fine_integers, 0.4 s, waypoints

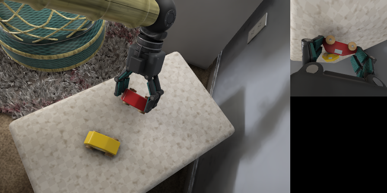R 729 101 509, 46 -34 -82, 84 47 28, 89. Camera 919 -65 1054, -30 32 -90, 44 88 17
72914,10065,50855,13603,21386,-483,8895

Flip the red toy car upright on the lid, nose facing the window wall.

72916,9620,49655,10855,20628,-2845,7970
